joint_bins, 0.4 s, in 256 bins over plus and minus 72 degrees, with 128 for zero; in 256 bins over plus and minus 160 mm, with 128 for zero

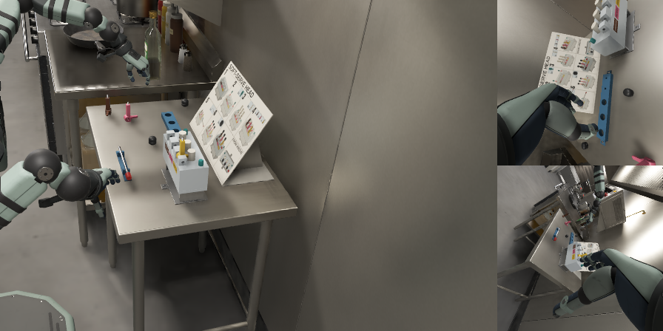R joints 126 102 95 111 84 -43 -137, 344 -383 1133, 33 16 -93, 31 91 27, 81, tips 13 -10 103, 18 89 104, 3 90 105, -11 90 102. L joints 144 49 26 93 30 -17 -82, 575 334 1075, 13 18 -97, -81 59 0, 27, tips 12 -12 104, 13 -66 105, 6 -37 63, -8 -34 55. Torso joints 764. Base. Camera 212 -1439 1954, 35 75 -56, 93 -36 10

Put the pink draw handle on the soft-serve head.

128 128 128 127 128 128 127 255 128 128 128 128 128 128 128 128 128 128 128 128 118 138 118 113 108 102 88 86 128 128 128 128 128 128 128 128 128 128 128 128 128 128 128 128
